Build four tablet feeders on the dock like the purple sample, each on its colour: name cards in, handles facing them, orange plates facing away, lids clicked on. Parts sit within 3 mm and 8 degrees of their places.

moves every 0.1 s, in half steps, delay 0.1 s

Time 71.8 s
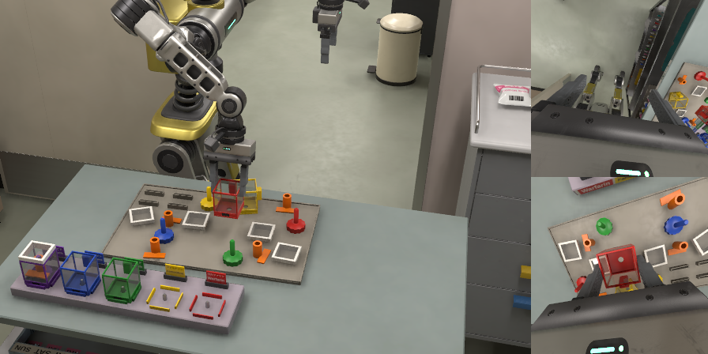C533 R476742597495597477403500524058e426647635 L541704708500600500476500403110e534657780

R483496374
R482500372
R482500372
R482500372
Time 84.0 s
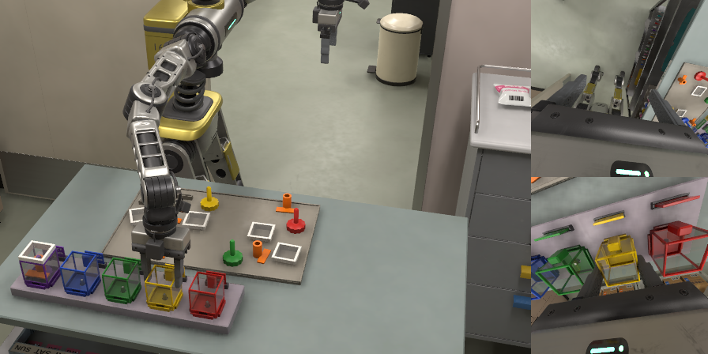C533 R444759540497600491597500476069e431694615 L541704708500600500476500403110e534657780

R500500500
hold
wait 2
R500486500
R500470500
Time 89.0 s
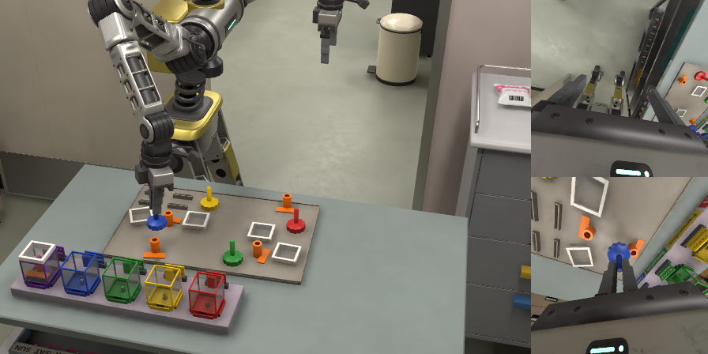C533 R432750594490599495542500409011e412647643 L541704708500600500476500403110e534657780

R432440417500508500500
R427464412500510500500
R426482410500510500500
R426494410500510500500
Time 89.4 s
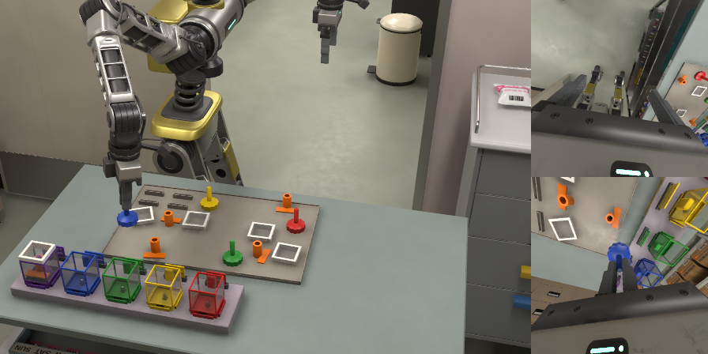C533 R418736577491599496536500407011e407651642 L541704708500600500476500403110e534657780

R429500411500508500500
R436502422498508501500
R446500436499506502500
R461500455499504502500
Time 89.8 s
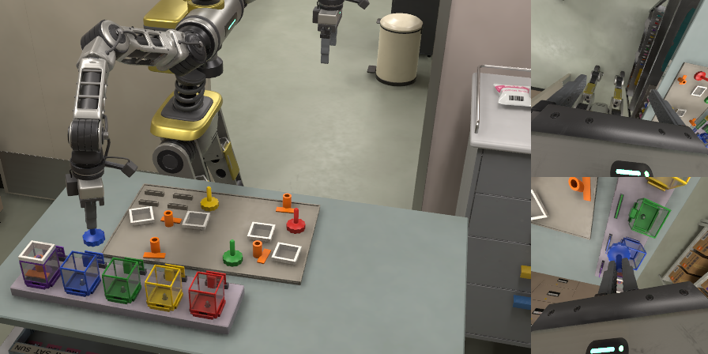C533 R404736559492600497530500405011e409665630 L541704708500600500476500403110e534657780

R475500469498504501500
R488500485
R494502493
R499508498499500502500
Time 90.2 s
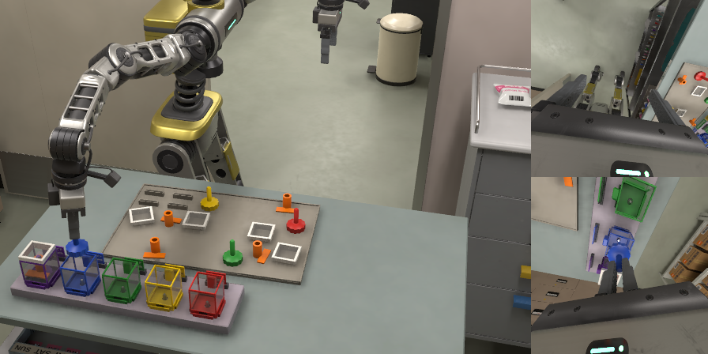C533 R398736552491600497528500404011e413674624 L541704708500600500476500403110e534657780

R500512500
R500508500
hold
hold
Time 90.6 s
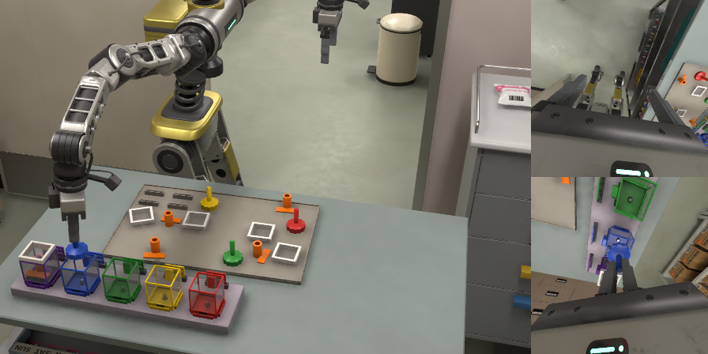C533 R398738552490599497528499404011e413674624 L541704708500600500476500403110e534657780

hold
R500508500
R498518501
R500532500
R500540500
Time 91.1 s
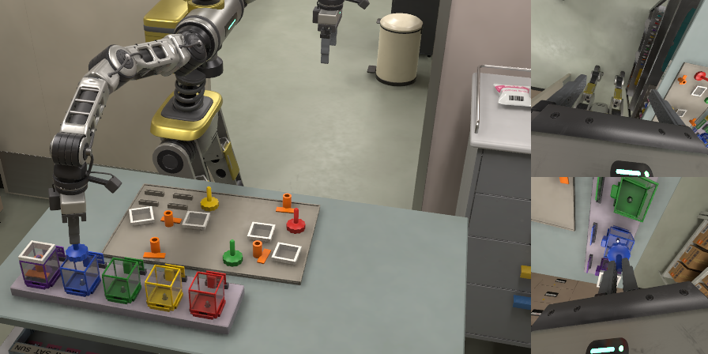C533 R398739552490599497528499404011e413675624 L541704708500600500476500403110e534657780

R500550500
R500554500
R500552500
R500544500
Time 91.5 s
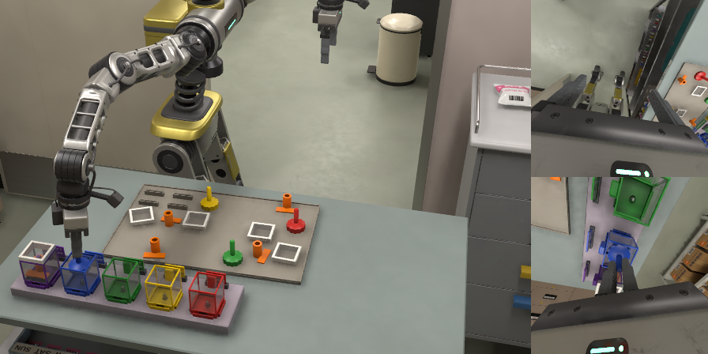C533 R398750552491600497528499404011e413679623 L541704708500600500476500403110e534657780

R500532500
R500522500
hold
hold
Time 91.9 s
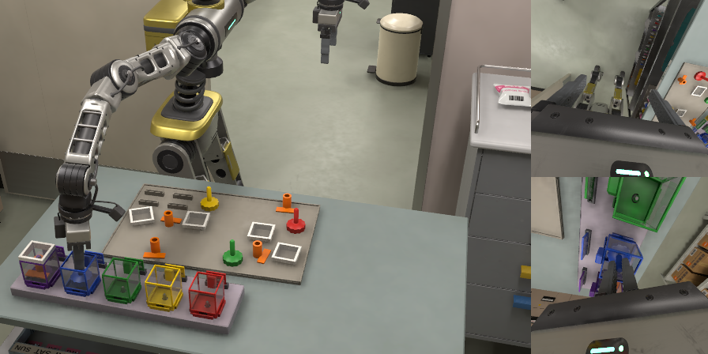C533 R397757552490599497528500404011e413683622 L541704708500600500476500403110e534657780

hold
R501504498499482498500
R501502498499462498500
R502502499500448500500
